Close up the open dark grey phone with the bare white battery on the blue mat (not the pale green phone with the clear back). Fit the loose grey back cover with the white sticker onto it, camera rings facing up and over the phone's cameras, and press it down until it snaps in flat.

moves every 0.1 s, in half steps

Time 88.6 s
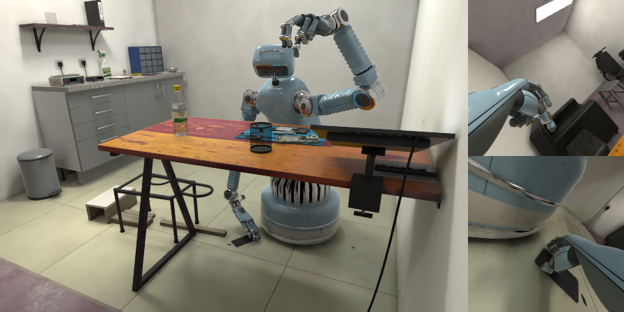C520 R515766650493599509560511421070t519592621i527680615m506676623r486684611l465667591e508645682 L546505497465587464561550562040t516439627i526383627m507382627r491437572l480439562e626548536

R498488502
R496488508496498506500m500499502
R491494514491498512500
R487500515489498515500
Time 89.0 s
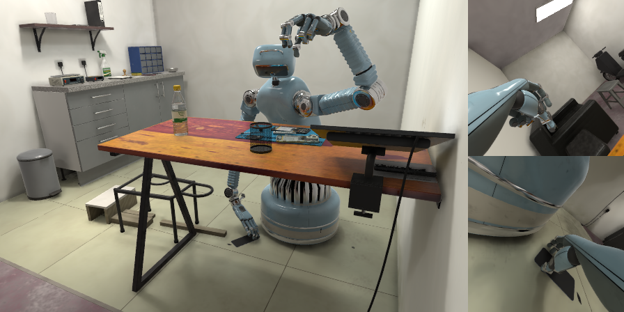C520 R513764652487599506560512421069t519592621i527680615m506674625r486684611l465667591e507644691 L546505497465587464561550562040t516439627i526383627m507382627r491437572l480439562e626548536

R487500515489498515500
R489500514491500512500
R492502510494500508500
R498504504
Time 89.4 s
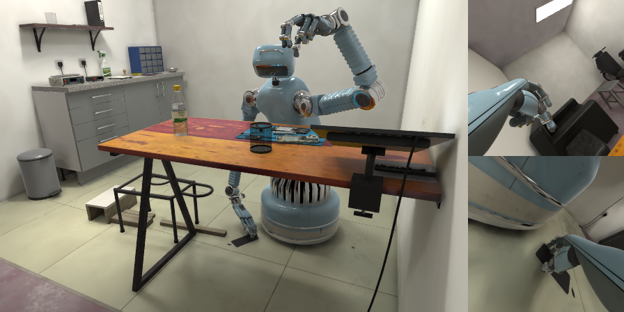C520 R511764654479598500560512421069t519592621i527680615m506674625r486684611l465667591e509644694 L546505497465587464561550562040t516439627i526383627m507382627r491437572l480439562e626548536

R500508502
R500506500500500502500
R502504498
R506502498m500499500
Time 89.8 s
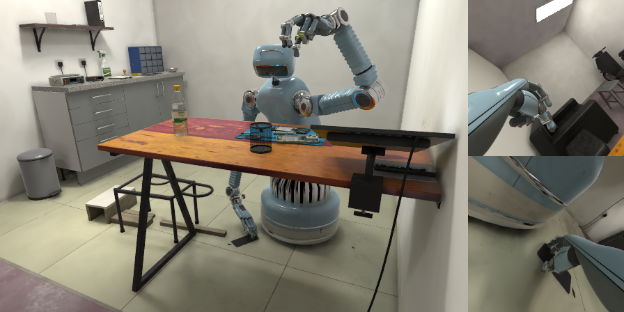C520 R511765654479598499560512421070t519592621i527680615m506675624r486684611l465667591e510644691 L546505497465587464561550562040t516439627i526383627m507382627r491437572l480439562e626548536

R512502495m501498500
R522502491m502498500
R529502489m502498501
R531502489t500499501
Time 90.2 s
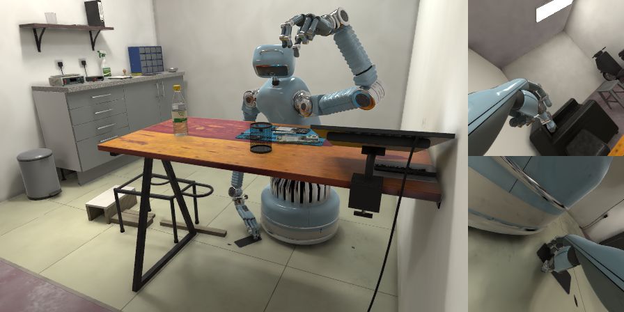C520 R516765652479598499560512421069t519591622i527680615m507674624r486684611l465667591e512645693 L546505497465587464561550562040t516439627i526383627m507382627r491437572l480439562e626548536

R531502487t499498501m501499502
R527502489t499498501m500499503
R518502493t500501500
R510498498t500499500m499499503
